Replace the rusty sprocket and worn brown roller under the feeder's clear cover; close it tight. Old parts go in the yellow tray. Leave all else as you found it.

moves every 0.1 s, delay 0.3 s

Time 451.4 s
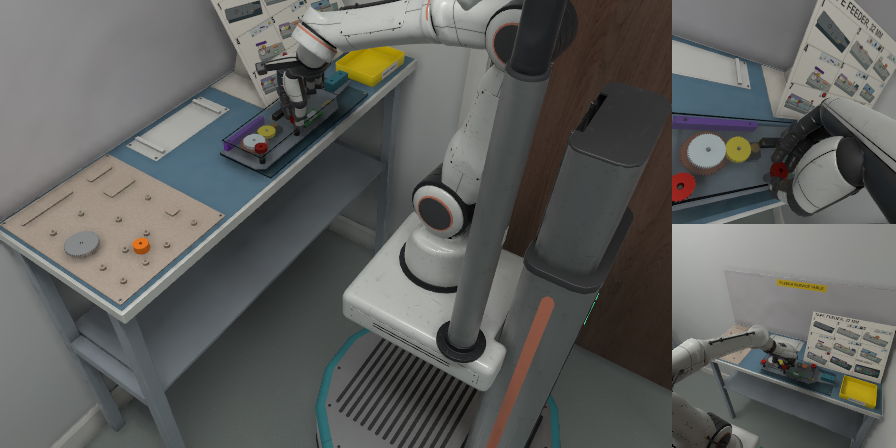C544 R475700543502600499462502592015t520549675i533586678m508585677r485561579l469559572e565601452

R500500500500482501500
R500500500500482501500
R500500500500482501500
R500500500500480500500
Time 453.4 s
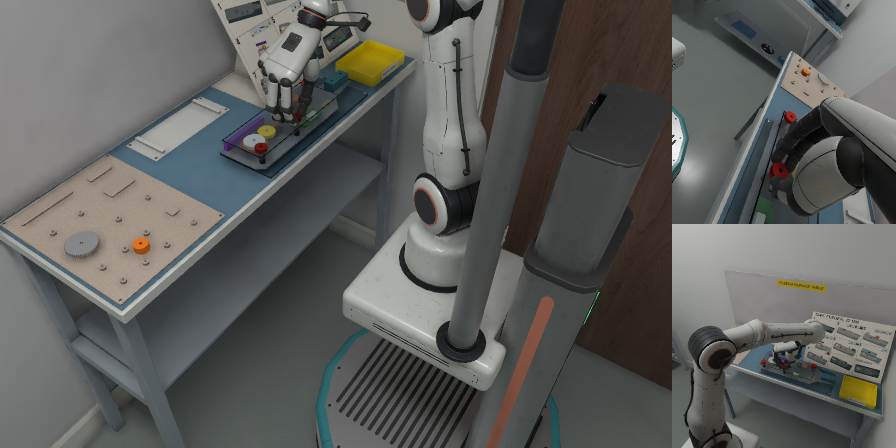C544 R474698544499600501441500420015t520549675i533586678m508585677r485561579l469559572e538603487

R500496499
R501496499500500499500t503522492i498488496m500491495
Rt502516495i499491497m500493497
hold
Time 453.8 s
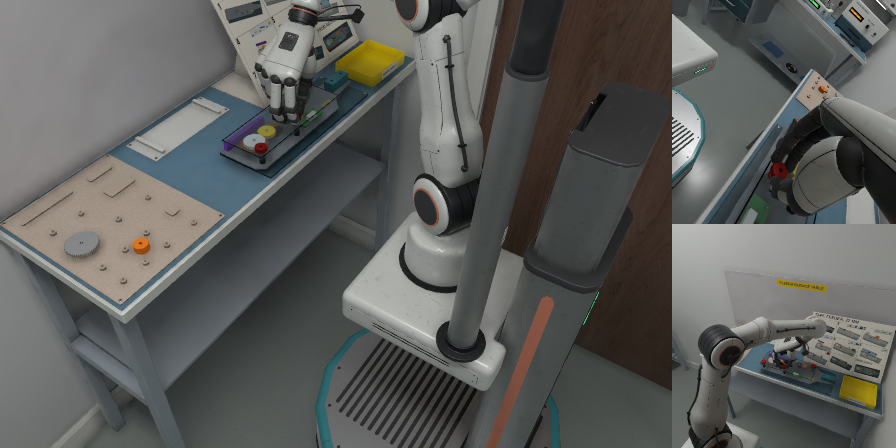C544 R474698544499600500455499411015t520549675i533586678m508585677r485561579l469559572e535605490

R501499500
hold
R501498499
R501491499
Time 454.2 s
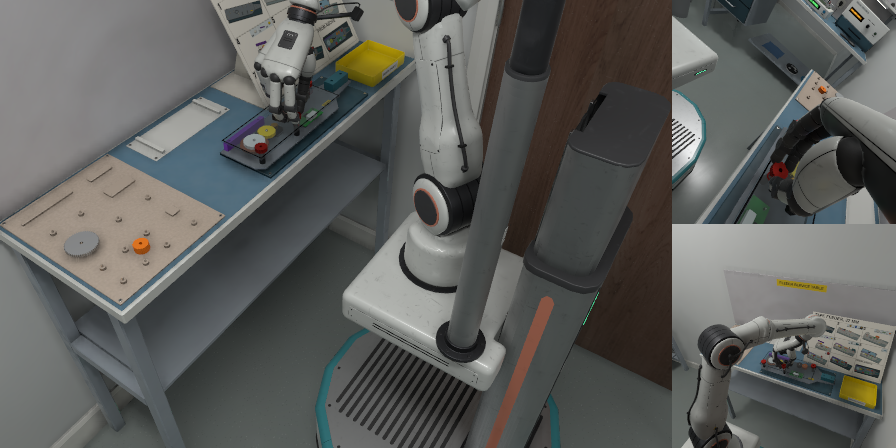C544 R474697543500600500455500411016t521549675i534586678m509585677r485561579l469559572e535605490

R500484500
R499484500500504500500
R497489500500508500500
R494494500500512500500
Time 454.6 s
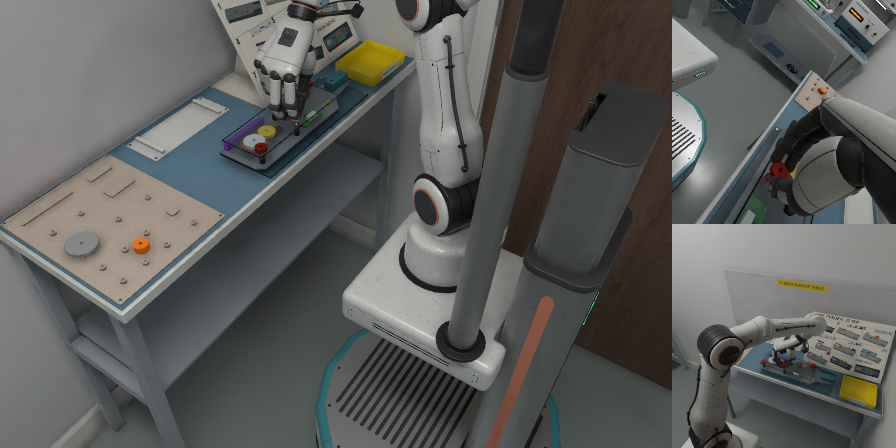C544 R474695544500600500455500411016t521549675i534586678m509585677r485561579l469559572e535605490

R492497500500517500500t502519494i498490497m500491497
R490499500500523500500t502522492i498488496m500490495
R488500500500527501500t503525491i497487496m499489495
R485499500501530501500
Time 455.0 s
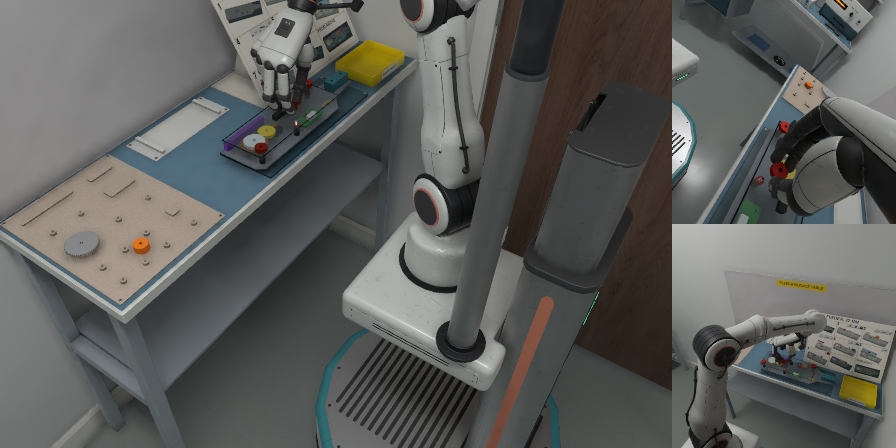C544 R472691544500600500443500418016t521549675i534586678m509585677r485561579l469559572e537604488

R484499500501534501500
R483499500501535501500
R483499500502535502500
R483499500502535502500
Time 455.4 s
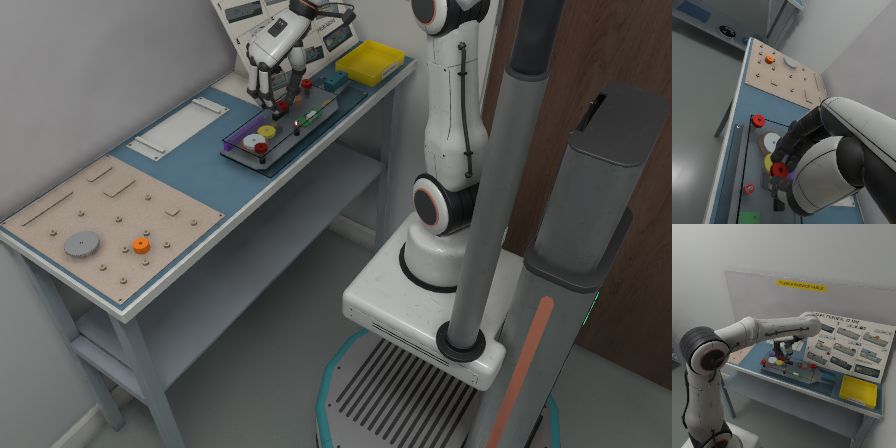C544 R466691544502600499414501449015t521549675i534586678m508585677r485561579l469559572e541601481

R484499500502534501500
R485499501502531501500
R487499500502528501500
R488499500502525501500
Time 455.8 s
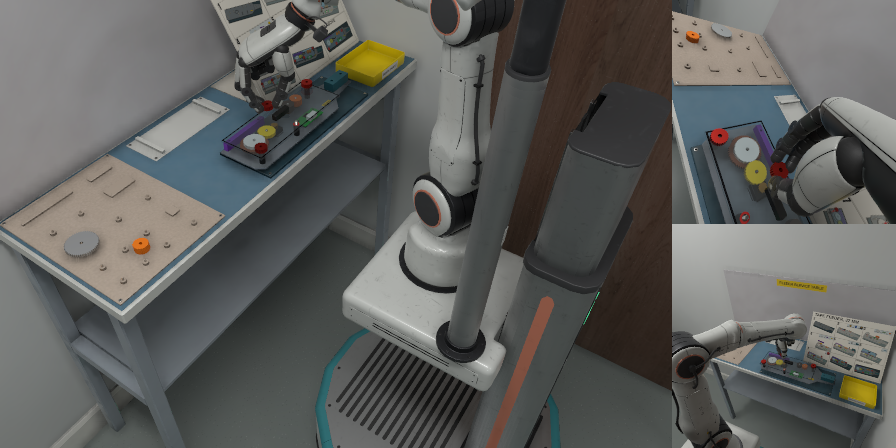C544 R458691544502600499400502498015t521549675i534586678m508585677r485561579l469559572e547599470

R489500500501523501500
R489499500501521501500
R490500500501520501500
R490499500501519500500t502524492i498486495
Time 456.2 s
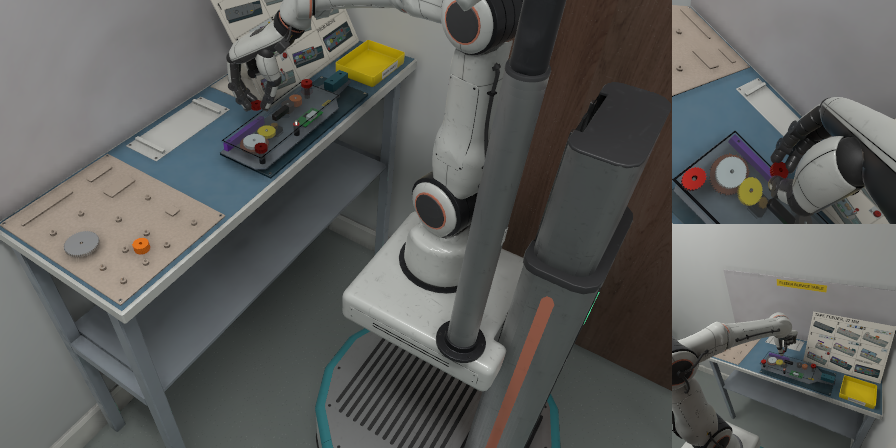C544 R453691544502600499408502539015t521550675i534586678m508585677r485561579l469559572e551599464

R490499500501519500500
R490499500501520500500
R490500500501520500500
R488500501501522500500
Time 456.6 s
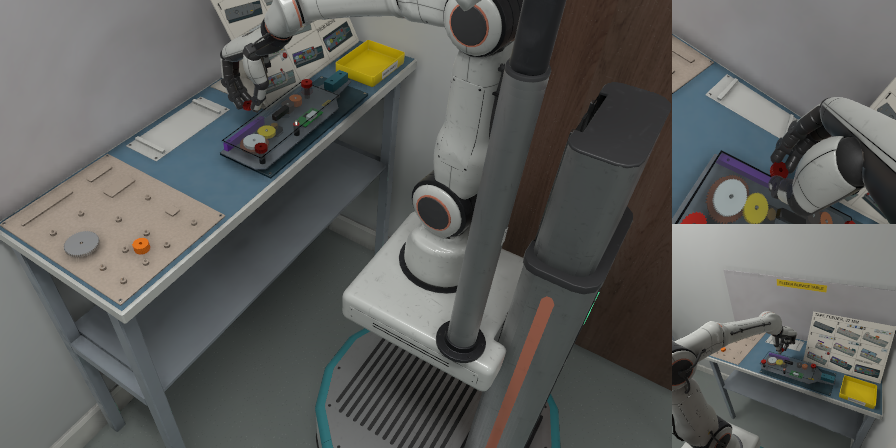C544 R448692545501600499424502565015t521550675i534586678m508585677r485561579l469559572e552599463

R488500501501525499500
R486499501501529499500
R484500501501532499500
R482501501500535500500
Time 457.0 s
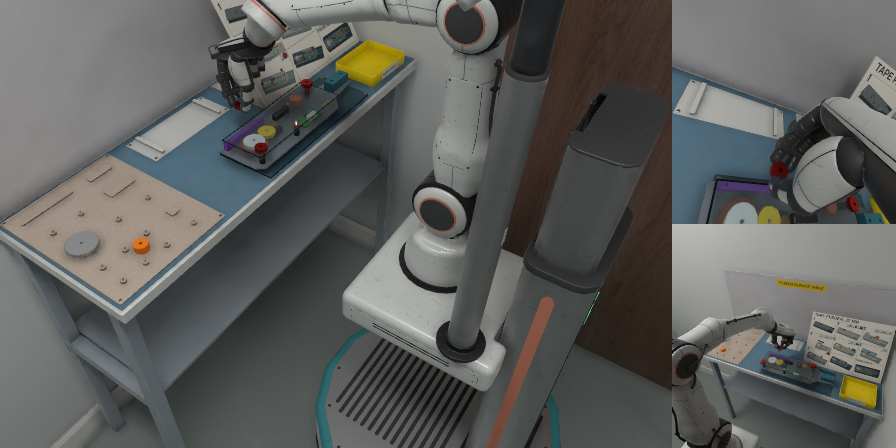C544 R443692545501600499449501586015t520550675i535586678m508585677r485561579l469559572e549599465

R482501501500535499500
R483501501500534499500
R483501501500532499500
R486504500499529499500
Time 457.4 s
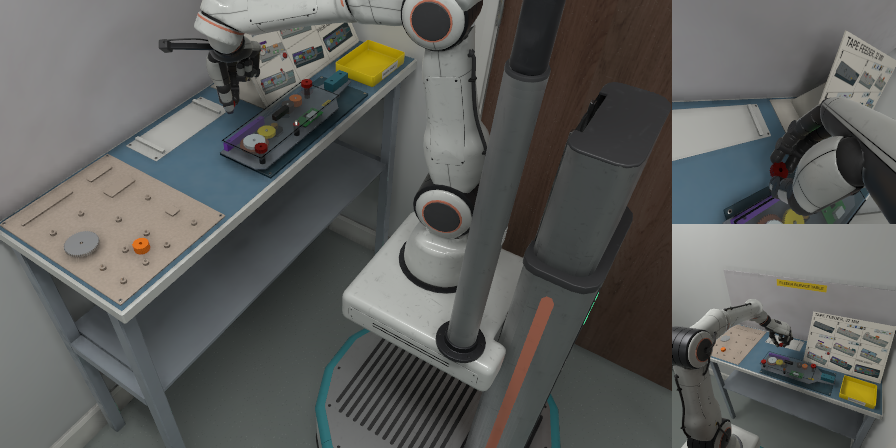C544 R436691545500600500496500600015t520550675i535586678m508585677r485561579l469559572e537601470

R488508500499525499500
R492516500499518499500
R495524500499512499500
R498530500499507500500
